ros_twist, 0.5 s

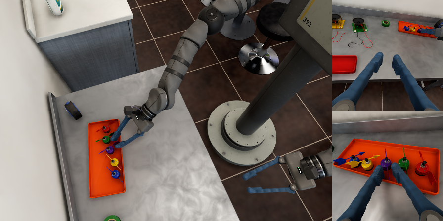R 870 -47 43, 84 11 -54, 13 -99 0, 19. L 552 309 186, 85 -23 -47, -26 -97 0, 22. Camera 828 273 884, -21 -38 -90, -89 45 1

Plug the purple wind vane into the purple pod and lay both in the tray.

right_twist: {linear: {x: -0.077, y: -0.010, z: 0.115}, angular: {x: 0.00, y: 0.00, z: 0.01}}
right_gripper: {position: 0.050}
left_twist: {linear: {x: 0.000, y: 0.000, z: 0.000}, angular: {x: 0.00, y: 0.00, z: 0.00}}
left_gripper: {position: 0.022}
